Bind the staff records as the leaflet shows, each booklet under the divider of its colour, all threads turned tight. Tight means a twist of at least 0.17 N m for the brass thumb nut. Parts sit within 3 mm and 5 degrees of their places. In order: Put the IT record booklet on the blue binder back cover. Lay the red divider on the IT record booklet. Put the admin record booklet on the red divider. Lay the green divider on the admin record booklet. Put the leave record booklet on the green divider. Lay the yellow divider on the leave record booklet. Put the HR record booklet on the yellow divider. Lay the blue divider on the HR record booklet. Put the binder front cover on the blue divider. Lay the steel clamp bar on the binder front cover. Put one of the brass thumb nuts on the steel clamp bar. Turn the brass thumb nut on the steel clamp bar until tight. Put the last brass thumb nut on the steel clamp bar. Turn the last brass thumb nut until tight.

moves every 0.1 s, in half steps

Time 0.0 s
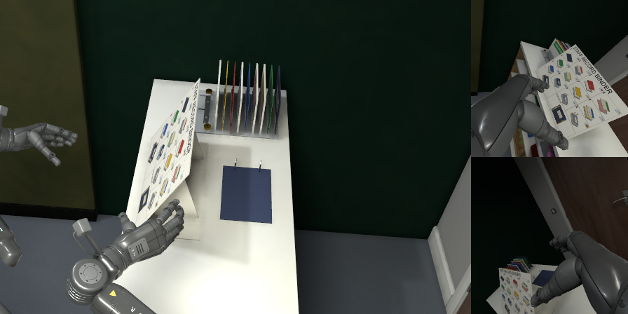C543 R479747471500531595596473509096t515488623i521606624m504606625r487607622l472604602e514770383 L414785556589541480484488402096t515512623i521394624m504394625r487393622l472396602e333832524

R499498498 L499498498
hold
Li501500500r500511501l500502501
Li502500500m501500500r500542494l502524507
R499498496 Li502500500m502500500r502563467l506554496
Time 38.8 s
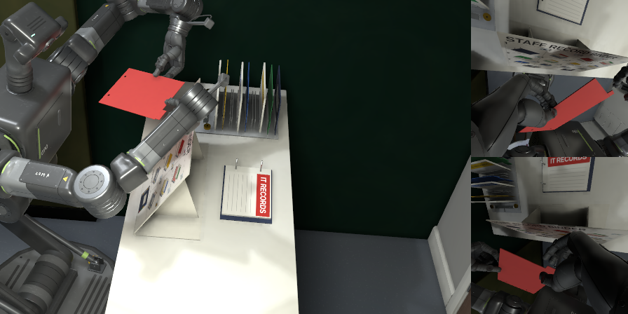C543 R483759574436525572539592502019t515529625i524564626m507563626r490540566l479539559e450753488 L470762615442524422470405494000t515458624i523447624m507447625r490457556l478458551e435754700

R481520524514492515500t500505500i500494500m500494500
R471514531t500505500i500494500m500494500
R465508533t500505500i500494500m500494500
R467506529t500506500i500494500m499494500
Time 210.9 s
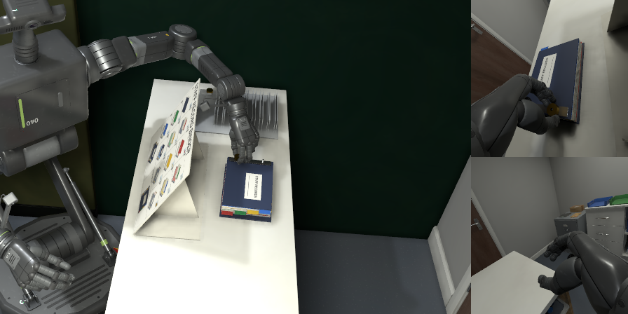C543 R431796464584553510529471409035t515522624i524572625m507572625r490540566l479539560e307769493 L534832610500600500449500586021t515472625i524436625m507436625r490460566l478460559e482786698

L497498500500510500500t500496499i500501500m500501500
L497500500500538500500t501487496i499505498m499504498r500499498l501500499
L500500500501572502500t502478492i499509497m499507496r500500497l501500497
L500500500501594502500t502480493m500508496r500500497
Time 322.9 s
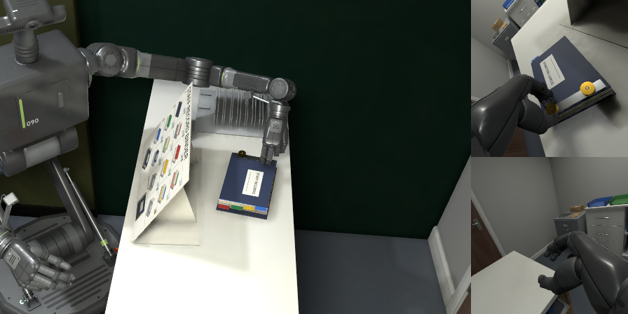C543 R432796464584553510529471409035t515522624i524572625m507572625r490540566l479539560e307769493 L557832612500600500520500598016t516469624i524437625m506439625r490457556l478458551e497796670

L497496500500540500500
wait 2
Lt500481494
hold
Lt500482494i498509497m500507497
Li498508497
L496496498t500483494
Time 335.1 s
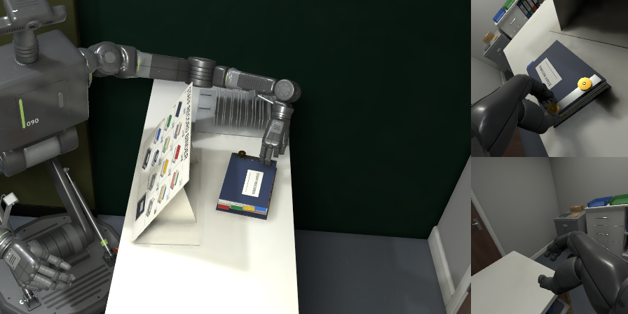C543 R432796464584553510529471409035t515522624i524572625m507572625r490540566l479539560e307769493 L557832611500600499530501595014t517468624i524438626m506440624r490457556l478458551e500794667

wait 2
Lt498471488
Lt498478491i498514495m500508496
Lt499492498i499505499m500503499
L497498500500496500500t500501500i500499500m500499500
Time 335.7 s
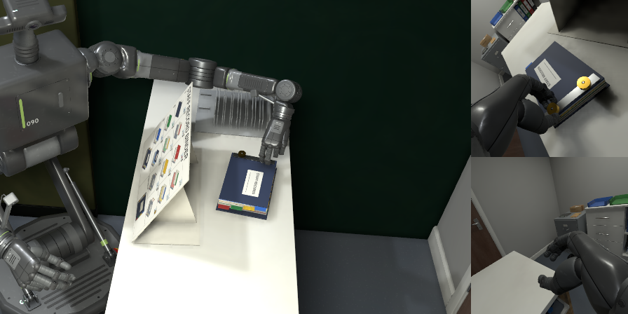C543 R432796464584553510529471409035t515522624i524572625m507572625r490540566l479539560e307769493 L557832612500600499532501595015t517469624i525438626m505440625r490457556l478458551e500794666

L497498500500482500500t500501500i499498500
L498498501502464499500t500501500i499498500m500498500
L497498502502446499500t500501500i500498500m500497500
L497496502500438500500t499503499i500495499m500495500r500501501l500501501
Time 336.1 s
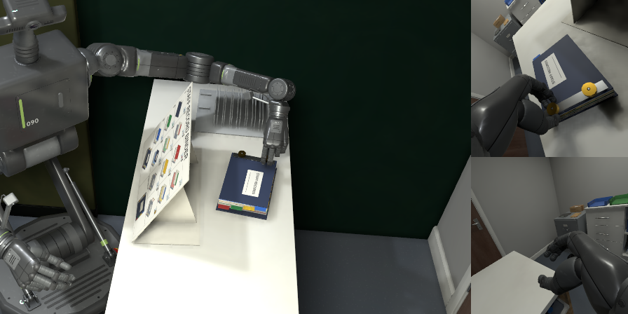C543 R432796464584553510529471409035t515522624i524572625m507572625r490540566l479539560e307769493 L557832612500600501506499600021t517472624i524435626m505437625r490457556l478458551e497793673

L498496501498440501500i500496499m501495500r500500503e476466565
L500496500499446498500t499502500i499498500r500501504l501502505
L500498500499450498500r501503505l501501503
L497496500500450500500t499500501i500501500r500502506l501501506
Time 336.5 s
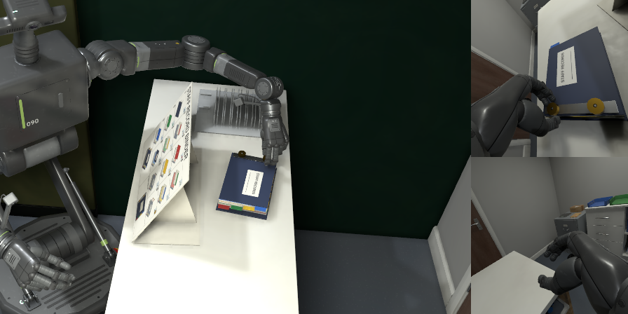C543 R432796464584553510529471409035t515522624i524572625m507572625r490540566l479539560e307770493 L557832612500600500471500596027t516475624i523432626m506433625r490460561l478460555e493786684

L498496501500450500500t499499500e488452531
L497496500500450500500r500499503l500501504
L497498500500446500500r500500502l500500502
L499498498500440500500
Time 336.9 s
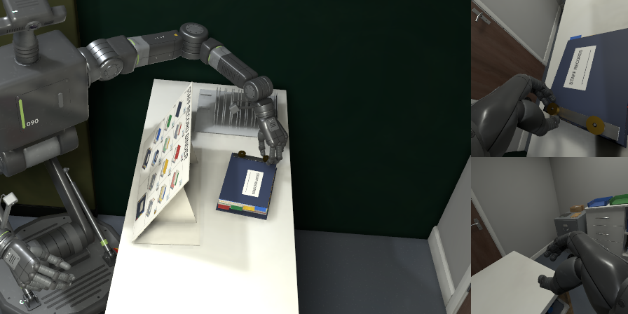C543 R432796464584553510529471409035t515522624i524572625m507572625r490540566l479539560e307770493 L557832612500600500440500580026t515474624i524433625m506433625r490460566l478461559e491778689

L499498498500436500500
L500498500500432500500
L498498501500436500500
L498498501499440498500e515438486
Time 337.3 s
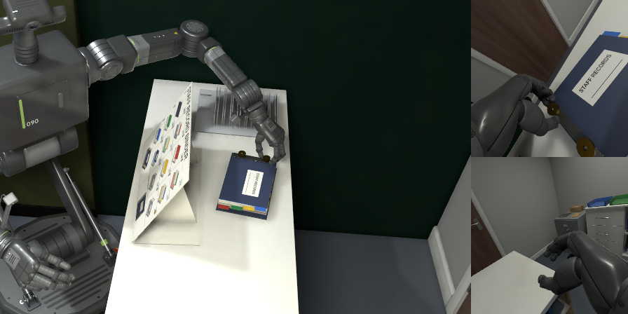C543 R432796464584553510529471409035t515522624i524572625m507572625r490540566l479539560e307770493 L557832612500600500412500548026t515474624i524433625m506433625r490460566l478461560e492776689

L497498500499448498500
L498498501500452500500
L498498501500450503500
L499498498498448501500
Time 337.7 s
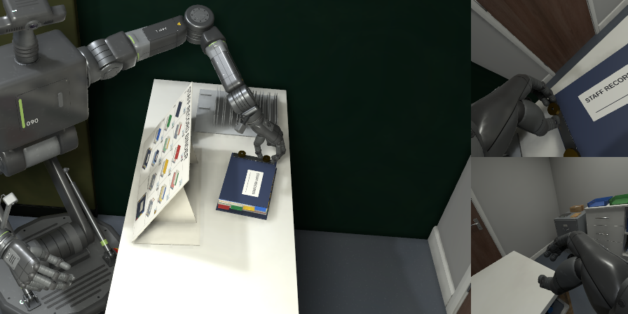C543 R431796464584553510529471409035t515522624i524572625m507572625r490540566l479539560e307769493 L557832612500600500401500516026t515474624i524433625m506433625r490460566l478461560e496759683

L498498497500464500500
hold
L498496501500496500500
hold
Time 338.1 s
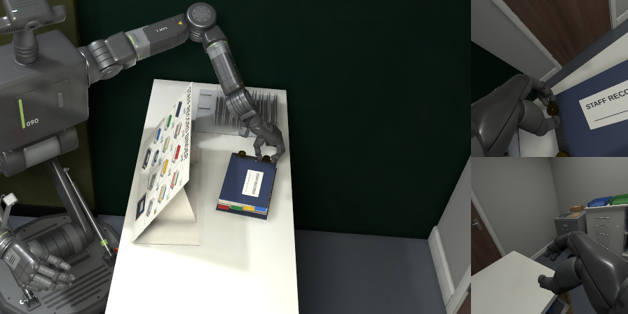C543 R432796464584553510529471409035t515522624i524572625m507572625r490540566l479539560e307769493 L557832612500600500400500504026t515473624i524433625m506433625r490460566l478461560e498754678

hold
Lt500495500i500505500m500505500
L500498500500502500500t500490500m500510500
Lt500494501i500506500m500506501
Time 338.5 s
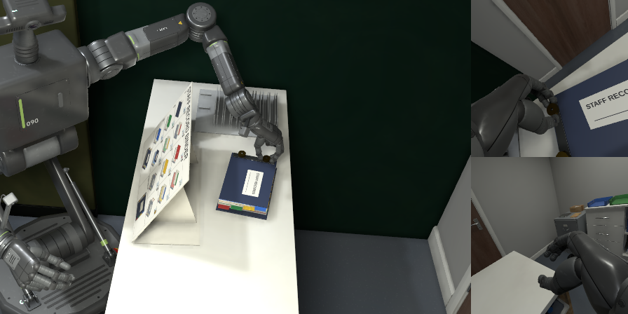C543 R431796464584553510529471409035t515522624i524572625m507572625r490540566l479539560e307769493 L557832612500600500400500505019t514471625i524437626m506438625r490460566l478461560e497754678

Lt500502500i500506500m500501500
Lt501496499i500502500m500502500
L498498501500504500500t502483495i499505498m500507497r500500499l501500499
L497498500500518500500t503474491i498509496m499511495r500500497l501500497
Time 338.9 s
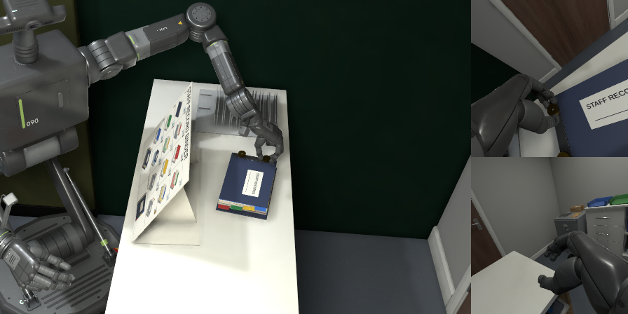C543 R432796464584553510529471409035t515522624i524572625m507572625r490540566l479539560e307769493 L557832612500600500400500507017t515470625i524438626m506440626r490460566l479461559e497754678

L498498501500532500500t503473491i498510496
L500496500500538500500t502475491i498511496r500500497l501500497
L500496500499538498500r500500497
L500496500499534498500t501473490i497514495m500511495r500500497l500500498e482576533
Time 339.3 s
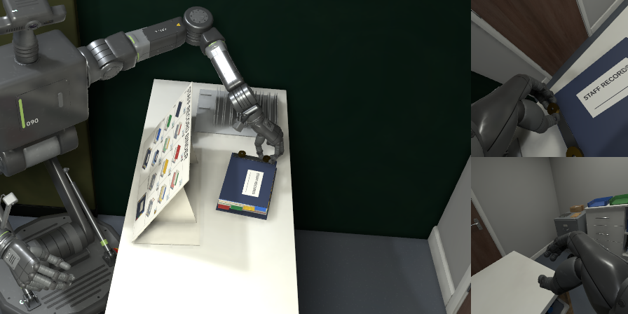C543 R431796464584553510529471409035t515522624i524572625m507572625r490540566l479539560e307769493 L557832612500600500404500528015t517469625i524438625m505441625r490460562l479461556e495762684

L500498500499534498500t500475491i498513496m500510496r500500497l500500498
L500496500500536500500t499472489i497514495m500511495r500500497l500500498
L500496500500542500500t498470487i497516494m500512494r500499497l500499498
L499496498500546500500t497469487i497517494l500499498
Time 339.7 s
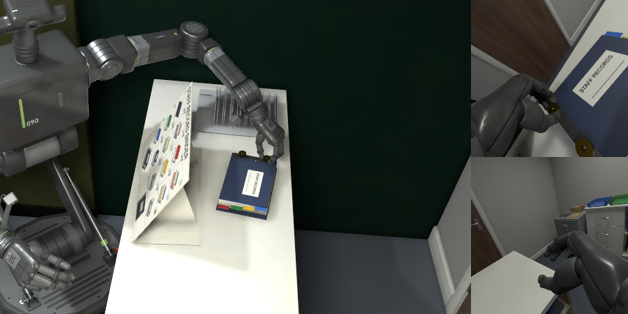C543 R432796464584553510529471409035t515522624i524572625m507572625r490540566l479539560e307769493 L557832612500600500415500553014t519468624i524437626m505442625r490460558l479460553e491777689

L499496498500546500500
L499496498500536500500r500499499l500499499
L499496498500526497500e502498499
L497496500500520497500t495470487i497516494r500499499l500499499
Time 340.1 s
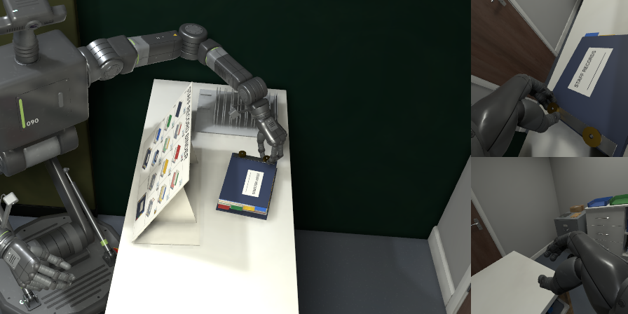C543 R432796464584553510529471409035t515522624i524572625m507572625r490540566l479539560e307769493 L557832612501600500429500570013t519468625i524438626m505442625r490459557l478459552e491779689

L497496500500518500500t495471488r499499499
L497496500500516500500
L499496498500516500500t494472488i497515494r500498499
L497496500500516500500
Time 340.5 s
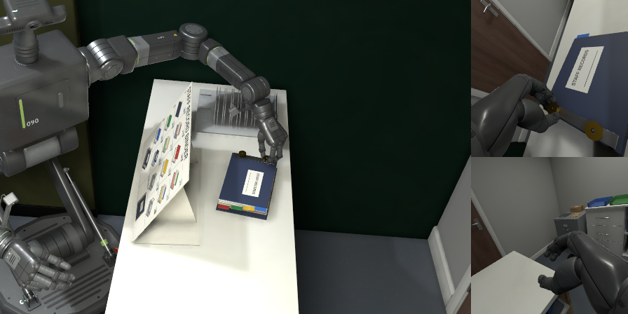C543 R432796464584553510529471409035t515522624i524572625m507572625r490540566l479539560e307769493 L557832612500600500436500577013t518468625i524438625m505441625r490458556l478458551e491779689

L497496500500516500500
L497496500500516500500
L499496498500516500500e505484496
L498496501500514500500
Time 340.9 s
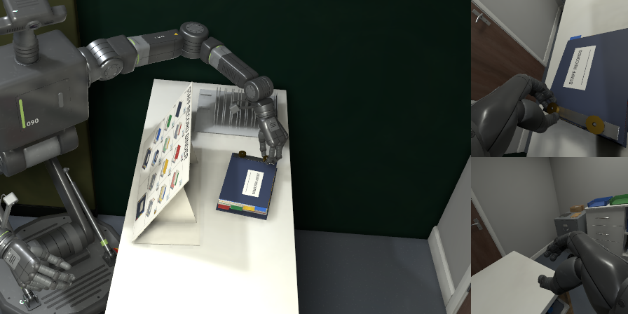C543 R432796464584553510529471409035t515522624i524572625m507572625r490540566l479539560e307769493 L557832612500600500445500584014t516468624i524438625m505441625r490457556l478458551e492778689

L498496501500514500500e504500495
L497496500500514500500
L497496500500514500500
L497496500500512500500
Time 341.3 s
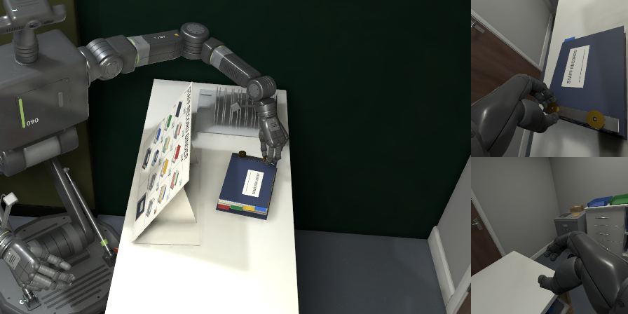C543 R432796464584553510529471409035t515522624i524572625m507572625r490540566l479539560e307769493 L557832612500600500453500588014t516468624i524438625m505441625r490457556l478458551e492778688

L497496500500512500500t495471488i497517494m501513494
L497496500500512500500
L497496500502514499500
L497498500502522499500t497472488i496516494m500513494
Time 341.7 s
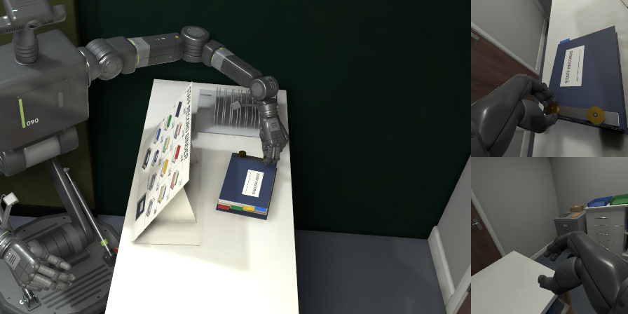C543 R432796464584553510529471409035t515522624i524572625m507572625r490540566l479539560e307769493 L557832612500600500460500592014t512468624i525438625m506440625r490457556l478458551e492780687

L498498501500530500500t499473489i496515494m500513494
L498498501500536500500
L497498500500536500500t500474490i497515495m500512494
L497496500500530500500t500475490
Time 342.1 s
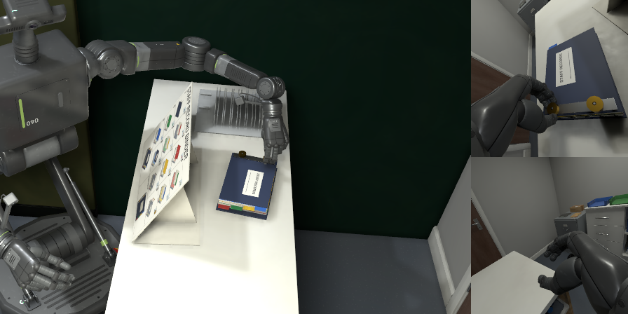C543 R432796464584553510529471409035t515522624i524572625m507572625r490540566l479539560e307769493 L557832612500600500481500598014t512468624i525438625m506440625r490457556l478458551e494787683

L497496500500522500500
L497496500500516500500
L496498501500514500500t501475490
L496498501500514500500
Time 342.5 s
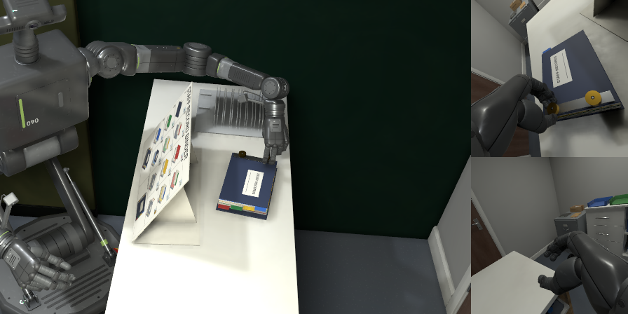C543 R432796464584553510529471409035t515522624i524572625m507572625r490540566l479539560e307769493 L557832612500600499492501600014t512468624i525438626m506440625r490457556l478458551e495789679

L496496501500516500500
L497496500500526500500
L496496501500538500500
L497496500502546499500t502475490i496515494
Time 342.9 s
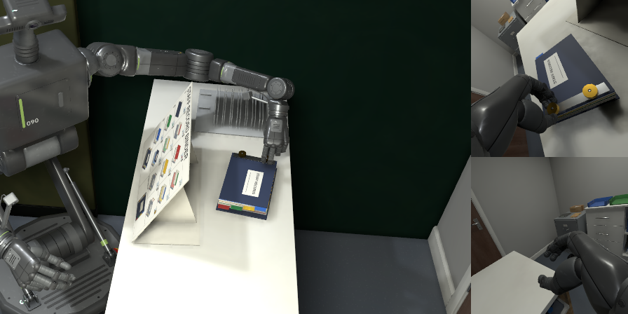C543 R432796464584553510529471409035t515522624i524572625m507572625r490540566l479539560e307769493 L557832612500600499511501599014t512468624i525438626m506440625r490457556l478458551e497792675

L496496501502546499500
L496496501500532500500
L496496501t501473489i496516493
Lt500472488i496517493m500512494
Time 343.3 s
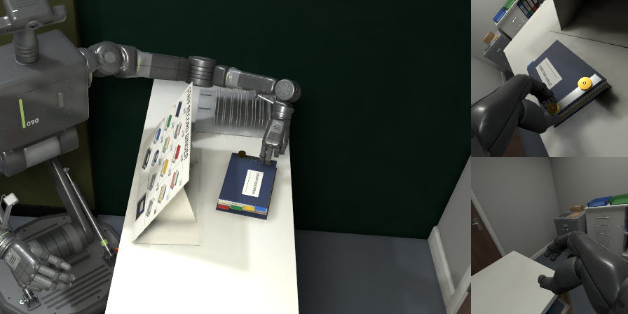C543 R432796464584553510529471409035t515522624i524572625m507572625r490540566l479539560e307769493 L557832612500600499529501596015t514468624i524437625m506440625r490457556l478458551e500793667

Lt500471488
Lt501470488i497518493m499513494
L496496501502512499500m499513494
L498498501502532499500
L497496500500538500500
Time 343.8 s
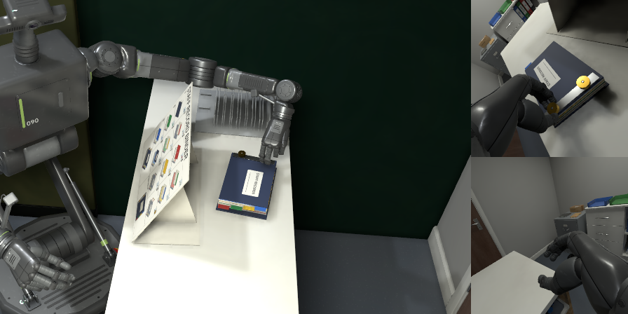C543 R432796464584553510529471409035t515522624i524572625m507572625r490540566l479539560e307769493 L557832612500600500536500593014t515468624i524437625m505441625r490457556l478458551e501793664

L497496500
L496496501500510500500
hold
Lt498470487i497519492
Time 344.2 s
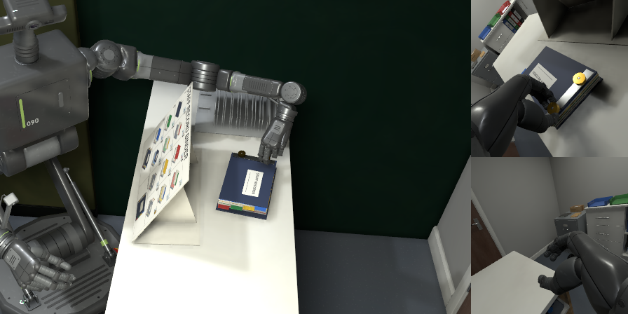C543 R432796464584553510529471409035t515522624i524572625m507572625r490540566l479539560e307769493 L557832612500600500547500588014t516468625i523437625m505441625r490457556l478458551e502793660

Lt498477492i498515495m500509496
Lt499492498i499505499m500503499
L497496500500496500500t500501500i500499500m500499500
L497496500500480500500t500501500i500499500m500499500
L497498502500462500500t500501500i500498500m500498500
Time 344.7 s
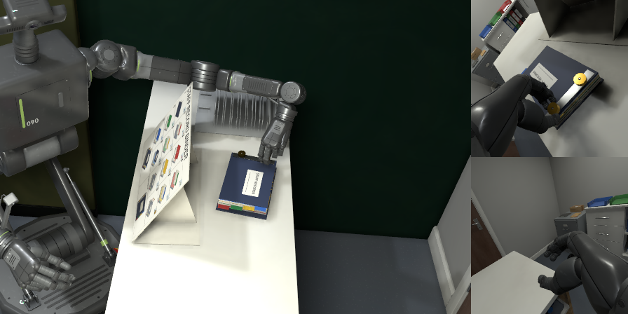C543 R432796464584553510529471409035t515522624i524572625m507572625r490540566l479539560e307769493 L557832611500600500545500589018t516470625i524436626m505440625r490457556l478458551e502793662

L497498502500446500500t500501500i500498500m500497500
L498498501500438500500t500504500i500495500m500494500r500501501l500501501
L498496501500440500500t499504500m501494500r500501502e474480572
L498496501499444498500t499502500i500499500r500502506l501502505
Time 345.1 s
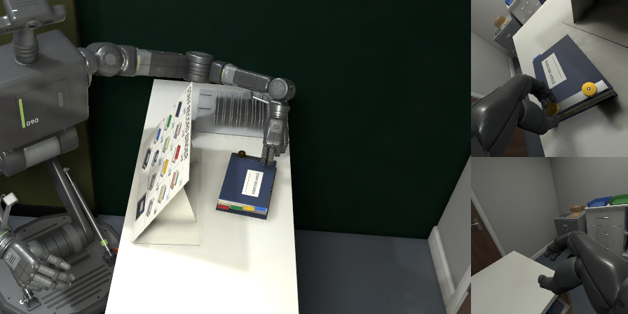C543 R432796464584553510529471409035t515522624i524572625m507572625r490540566l479539560e307769493 L557832612500600500507500600027t516474625i524431626m505434625r490457557l478459552e497792674

L497496500499450498500i500502499r500501504l501501504
L499496498499454498500m501500500r500501506
L499496498500456500500i500501500r500501505l500500502
L498498501500458500500r500502503
